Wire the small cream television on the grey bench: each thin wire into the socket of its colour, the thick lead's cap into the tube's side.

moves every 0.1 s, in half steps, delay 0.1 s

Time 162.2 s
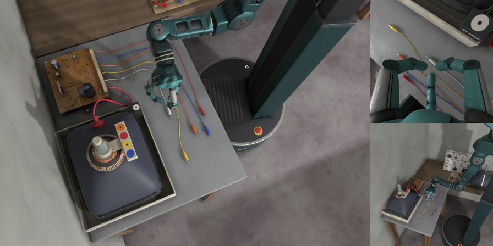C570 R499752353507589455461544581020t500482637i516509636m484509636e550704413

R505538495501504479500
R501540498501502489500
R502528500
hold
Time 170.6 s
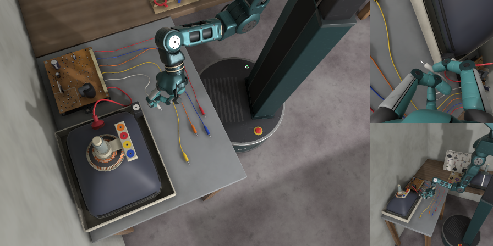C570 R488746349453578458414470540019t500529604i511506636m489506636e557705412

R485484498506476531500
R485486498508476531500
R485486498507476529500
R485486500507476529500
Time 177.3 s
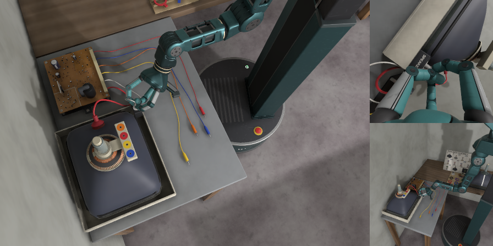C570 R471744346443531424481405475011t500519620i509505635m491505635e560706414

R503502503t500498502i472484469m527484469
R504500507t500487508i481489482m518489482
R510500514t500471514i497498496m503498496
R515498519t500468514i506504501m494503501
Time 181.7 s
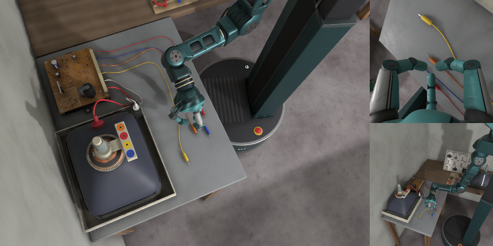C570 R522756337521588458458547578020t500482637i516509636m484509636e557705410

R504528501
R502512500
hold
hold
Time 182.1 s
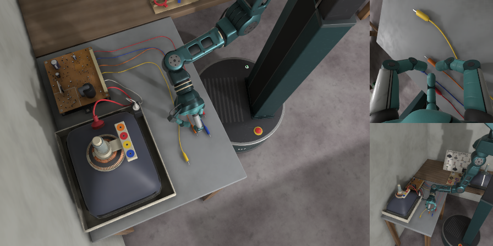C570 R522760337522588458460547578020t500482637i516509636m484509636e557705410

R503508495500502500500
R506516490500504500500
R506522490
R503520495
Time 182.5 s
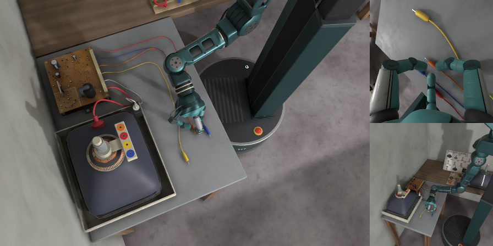C570 R523763335521588458461547579020t500482637i516509636m484509636e557705410

R500516498
R498512500
hold
R500502500
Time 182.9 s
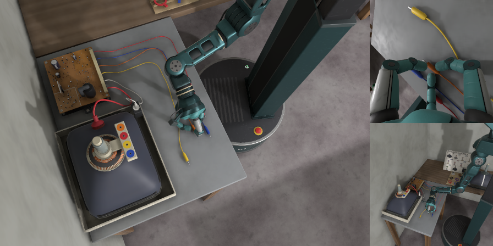C570 R523765335522588458461548579020t500482637i516509636m484509636e556705409

Rm501500500
hold
Rt500502500i498499500m502499500
Rt500505500i496498500m504498500
hold
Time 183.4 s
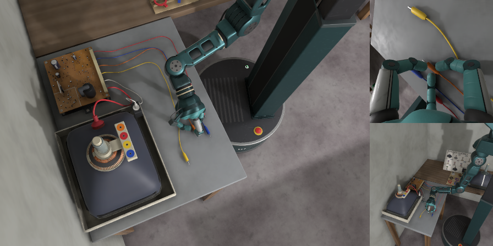C570 R523765335521588458461547579017t500484637i514508636m485509637e556705409

Rt500505500i496498500m504497500
Rt500504500i496497500m504497500
Rt500504500i496497500m504497500
Rt500504500i500500499m500500499
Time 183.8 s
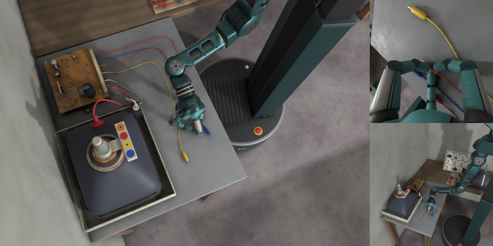C570 R523765335521588458461547579009t500489637i511507637m488507637e556705409

Rt500505500i500500499
Rt500505500
Rt500505500
Rt500505500
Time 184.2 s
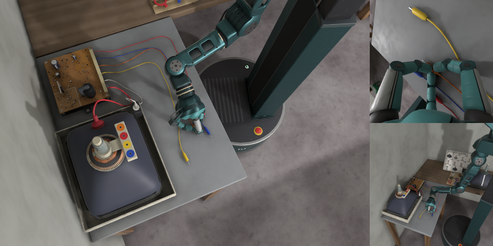C570 R523765335521588457461548579006t500494636i511507637m487508637e556705409

Rt500504500
Rt500504501
Rt500501499i496498498m504498498
Rt500506495i489494492m511494492
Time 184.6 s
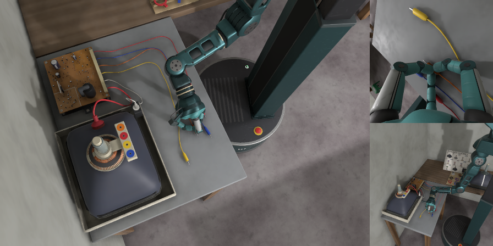C570 R523764335521588457461548579004t500497636i511507637m487508637e556705409

Rt500511491i483490486m517490486
R500506502500500500500t500512491i481489484m519489484
Rt500509493
hold
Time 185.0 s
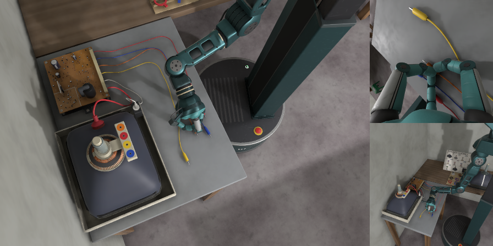C570 R523765335521588457461548579004t500503631i512507636m487507636e556705409

hold
Rt500514488i487493491m513493491
hold
Rt500513488
Rt500511489
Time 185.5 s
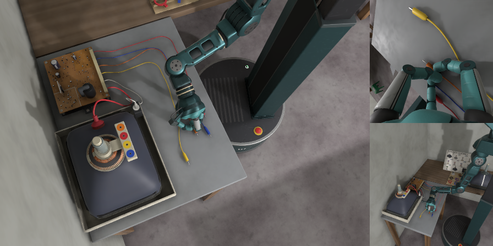C570 R523765335521588457461548579013t500517620i511507637m487507636e556705409

Rt500511489
Rt500510489i491495494m508495495
hold
hold
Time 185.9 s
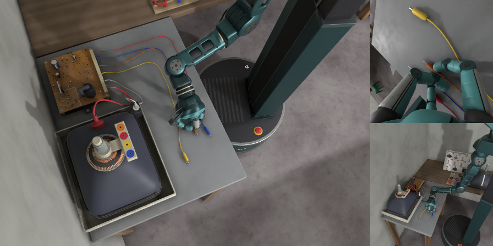C570 R523765335521588457461548579021t500529607i511507637m487507636e556705409

hold
R500508500505500503500
R500510500512500505500
R500510500512500505500t500499498
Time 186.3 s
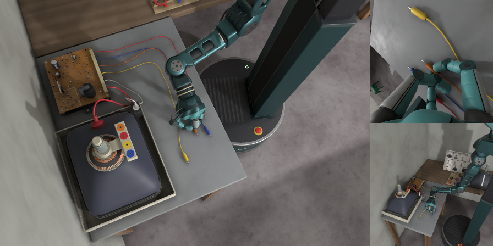C570 R523766335520590461460544581019t500530606i510506636m488507636e557705409

R500508498509500504500
R500508500505500503500t500499498
hold
hold
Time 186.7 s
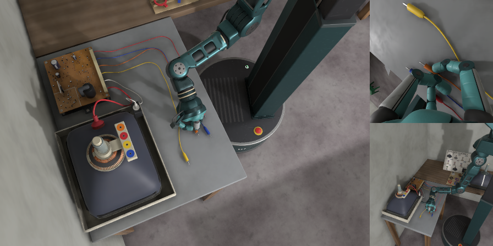C570 R523766335518592465460540582019t500529603i510506636m488507636e557705408

Rm506497497
R498504500
R498490500
R498470499500498502500
R490448494503494505500
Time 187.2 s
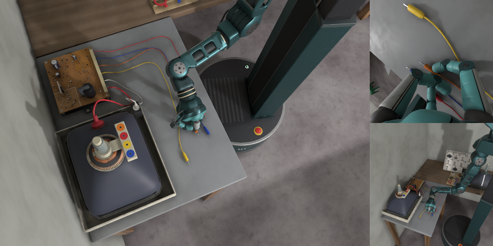C570 R523763335517592465459539582019t500528604i510506636m488507636e557705409

R483436490507490513500
R474440486511488520500
R467450484515486525500
R460460481518484529500
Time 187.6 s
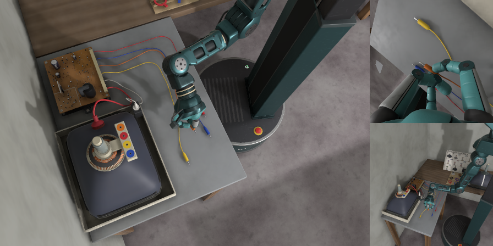C570 R516751332506597474446524581019t500529603i510506636m488507636e555704405

R458462480518482530500
R458464480518484530500
R458462480516486531500
R458460480516486531500
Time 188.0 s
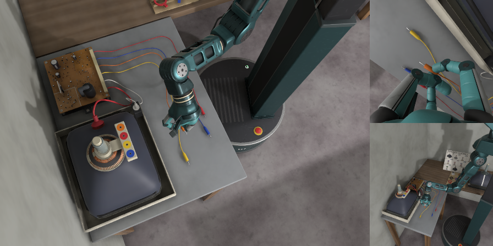C570 R507743329486598486435501576019t500529603i510506636m488507636e549700397

R458456482518486530500
R461454483518486530500
R461454483519486532500
R463452485519486532500
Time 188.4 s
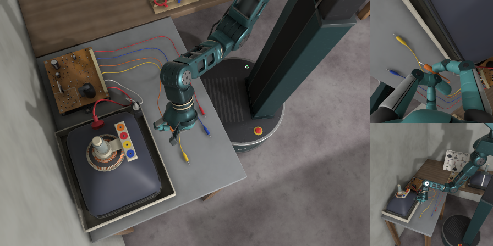C570 R498734325465594496430476567019t500528603i510506636m488507636e546696389

R464450487520486530500
R465446486520486530500
R467446486520486530500
R470444487518486530500
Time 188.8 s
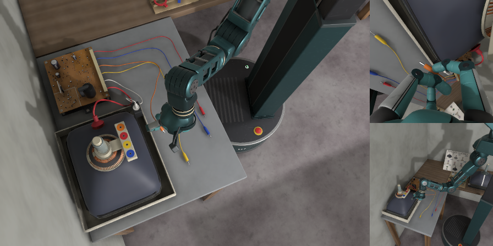C570 R490722323446584504431453555019t500529603i510506636m488507636e545691381

R470442487518486530500
R468440489520488530500
R468442489520488530500
R466444490520488530500
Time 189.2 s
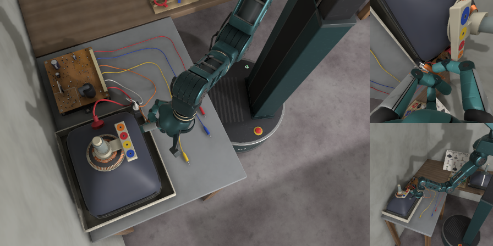C570 R483710320429569509439432541019t500528604i510506636m488507636e544687374

R464448489520486530500
R463450491522486529500
R461454491522486529500
R459458492522488529500
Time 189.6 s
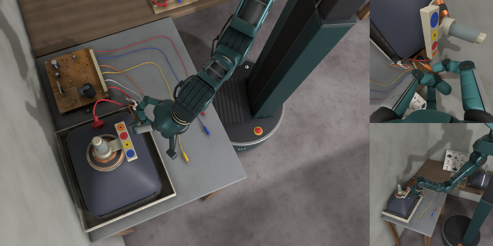C570 R475699318415551510452416524019t500529603i510506636m488507636e544683369

R459466492521488528500
R463474493521486526500
R467486494518488522500
R478506495514492515500
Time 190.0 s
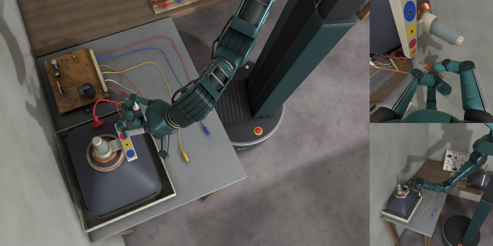C570 R468694317407536509465407509019t500529603i510506636m488507636e544682367

R487520497509494510500
R494520500
R498510500
hold
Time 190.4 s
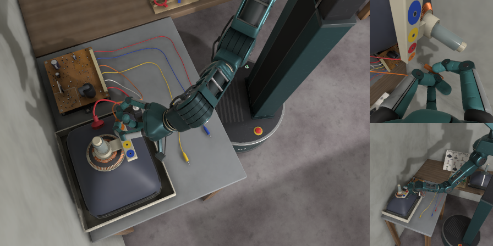C570 R466697317405532508469405505019t500529603i510506636m488507636e545683368

hold
hold
R498512500501500506500
R497522503502500510500
R499524502502500508500
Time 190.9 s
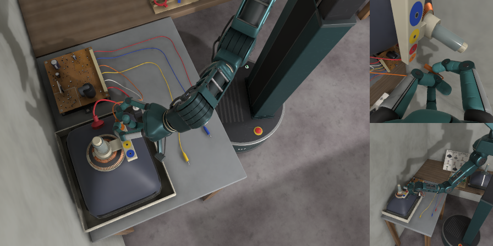C570 R465700317404528508473404504019t500529603i510506636m488507636e546684369

R500518502
R500516500
R500514500
Rt500500499
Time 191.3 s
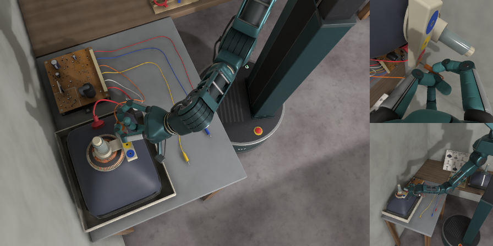C570 R465702317404527508474404504019t500528604i510506636m488507636e546685370

R500508502
hold
hold
R500498500t500500501
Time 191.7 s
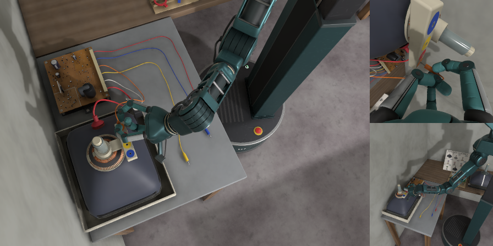C570 R466702317404527508474404504019t500528602i510506636m488507636e546685370

R503490497
hold
hold
R500502502
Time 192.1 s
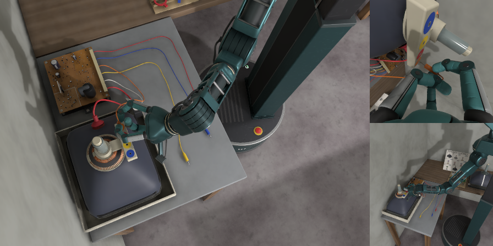C570 R466701316404527508473404504019t500528604i510506636m488507636e546684369

R500506502
R500512500
R500512500
R500508500
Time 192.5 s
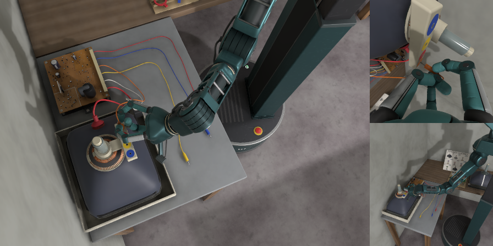C570 R466702316404527508474404504019t500528603i510506636m488507636e547685369

hold
hold
R493498504501498496500
R489490507500498492500
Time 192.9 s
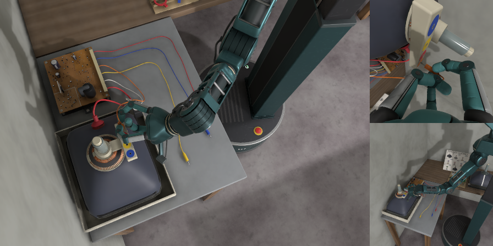C570 R466702317404528508472404503019t500529603i510506636m488507636e546685370

R491490506500500494500
R497494503
R500502502
R500508500
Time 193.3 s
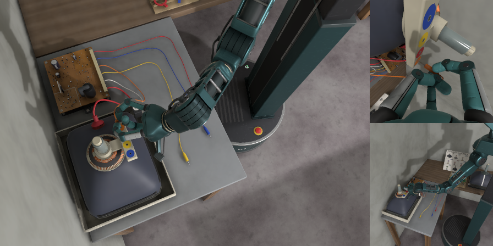C570 R465702318405530508470405503019t500528604i510506636m488507636e545684370

R500512500
R500512500
hold
hold
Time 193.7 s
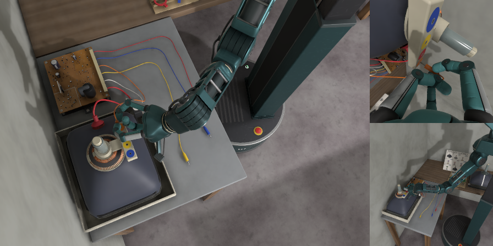C570 R465702317405530508470405504019t500529603i510506636m488507636e545684370

hold
hold
R498500500
R500494500499500496500
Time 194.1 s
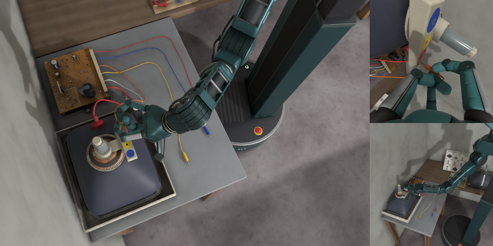C570 R465702317405530508470405503019t500528604i510506636m488507636e545684370

R503490497495502489500
R507490494494502483500
R505494495495502487500
R502500500
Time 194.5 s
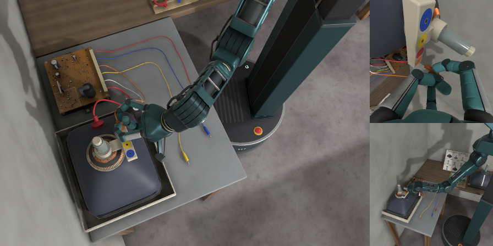C570 R466701317408538508462408507019t500528603i510506636m488507636e543682368

R500506500
R500508500
R500510500
R500510500
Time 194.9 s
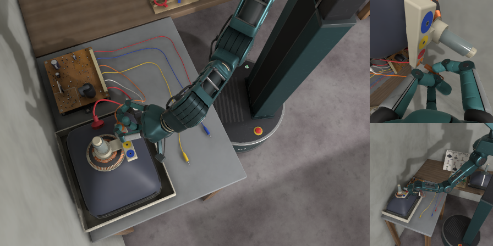C570 R466703317408539508462408507019t500529603i510506636m488507636e544682368

R500508500
R500504502500500498500
hold
hold
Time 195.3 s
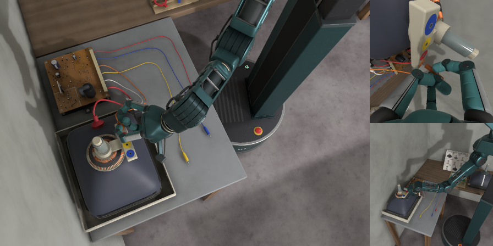C570 R466703317408539508461408508019t500528604i510506636m488507636e543683369

hold
Rt500490515i497498498m503498498
Rt500476531i487492489m513492490
Rt500483525i477487476m523487477
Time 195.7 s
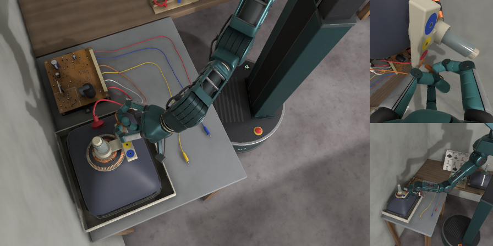C570 R466703317408539508461408508009t500515624i510506636m489506636e543683369

Rt500499504i471483464m529483465
Rt500507493i471483463
hold
Rt500502498i471483464m529483466
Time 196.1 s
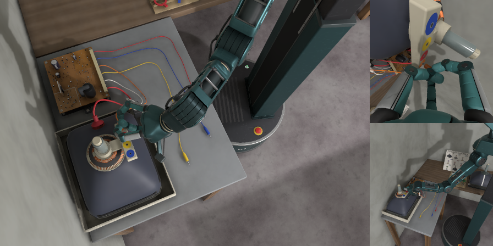C570 R466704317408539508461408507011t500520619i509505635m490506635e543683369

R502500500t500499502i471483465
R500504500
R500508500
R502512501
